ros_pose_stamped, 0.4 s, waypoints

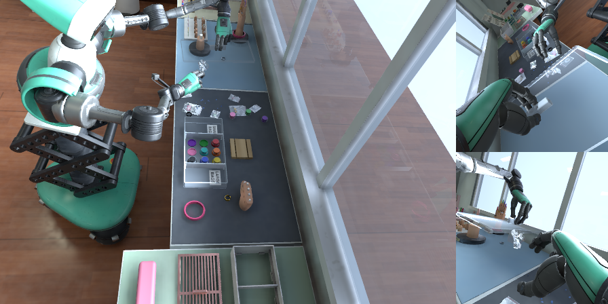R 498 205 849, 24 71 -67, 66 39 65, 68, tips 15 6 124, 24 89 125, 6 88 125, -10 40 66, -22 39 59. L 599 402 913, 0 -1 -100, -8 100 -1, 7, tips 16 -35 124, 24 -58 126, 6 -57 124, -10 -43 56, -22 -42 51. Base. Camera 514 -965 1827, 11 62 -78, 99 0 14
right_pose: {position: {x: 0.4977, y: 0.2046, z: 0.8485}, orientation: {x: -0.376, y: -0.832, z: -0.407, w: 0.038}}
right_gripper: {position: 0.0678}
right_thumb: {thumb_x: 0.0149, thumb_y: 0.0057, thumb_z: 0.1244}
right_index: {index_x: 0.0236, index_y: 0.0892, index_z: 0.1253}
right_middle: {middle_x: 0.0062, middle_y: 0.0878, middle_z: 0.1252}
right_ring: {ring_x: -0.0099, ring_y: 0.0402, ring_z: 0.0658}
right_little: {little_x: -0.0216, little_y: 0.0390, little_z: 0.0592}
left_pose: {position: {x: 0.5985, y: 0.4016, z: 0.9130}, orientation: {x: 0.040, y: -0.999, z: 0.006, w: 0.001}}
left_gripper: {position: 0.0069}
left_thumb: {thumb_x: 0.0162, thumb_y: -0.0354, thumb_z: 0.1238}
left_index: {index_x: 0.0236, index_y: -0.0580, index_z: 0.1256}
left_middle: {middle_x: 0.0064, middle_y: -0.0567, middle_z: 0.1242}
left_ring: {ring_x: -0.0100, ring_y: -0.0425, ring_z: 0.0561}
left_little: {little_x: -0.0219, little_y: -0.0419, little_z: 0.0507}
base: {forward: 0.0000, left: 0.0000, turn_left: 0.000}

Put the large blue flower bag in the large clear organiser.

right_pose: {position: {x: 0.4958, y: 0.2087, z: 0.8506}, orientation: {x: -0.467, y: -0.750, z: -0.458, w: 0.100}}
right_gripper: {position: 0.0559}
right_thumb: {thumb_x: 0.0149, thumb_y: 0.0163, thumb_z: 0.1244}
right_index: {index_x: 0.0236, index_y: 0.0846, index_z: 0.1253}
right_middle: {middle_x: 0.0062, middle_y: 0.0826, middle_z: 0.1243}
right_ring: {ring_x: -0.0099, ring_y: 0.0402, ring_z: 0.0628}
right_little: {little_x: -0.0206, little_y: 0.0390, little_z: 0.0572}
left_pose: {position: {x: 0.5983, y: 0.4015, z: 0.9138}, orientation: {x: 0.041, y: -0.999, z: 0.006, w: 0.001}}
left_gripper: {position: 0.0000}
left_thumb: {thumb_x: 0.0182, thumb_y: -0.0522, thumb_z: 0.1178}
left_index: {index_x: 0.0223, index_y: -0.0489, index_z: 0.1223}
left_middle: {middle_x: 0.0053, middle_y: -0.0480, middle_z: 0.1194}
left_ring: {ring_x: -0.0103, ring_y: -0.0419, ring_z: 0.0564}
left_little: {little_x: -0.0213, little_y: -0.0410, little_z: 0.0511}
